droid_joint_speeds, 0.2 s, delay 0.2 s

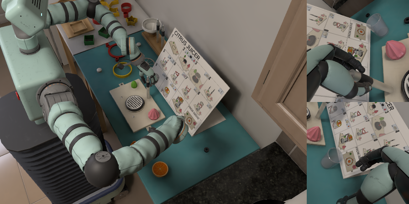R joints -11 106 -2 113 131 -40 -25, 392 -397 992, 0 1 -100, 76 65 0, 65, tips 12 0 104, 17 78 106, 4 78 105. L joints 76 29 -76 101 71 -65 57, 433 -82 933, -1 1 -100, -57 82 1, 19, tips 13 -23 104, 18 -55 105, 3 -55 105. Torso joints 283. Base. Camera 33 -878 1999, 28 52 -81, 88 -48 -1

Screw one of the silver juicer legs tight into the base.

[0.01, 0.00, -0.01, 0.00, -0.01, 0.00, 0.01, 0.19, 0.000, 0.000, 0.000, 0.000, 0.000, 0.000, 0.000, 0.000, 0.000, 0.14, -0.58, -0.05, -0.34, 0.64, -1.87, 2.69, 0.90, 0.000, -0.020, 0.001, 0.000, 0.015, 0.000, 0.000, 0.020, 0.001, 0.000, 0.000, 0.000, 0.00]
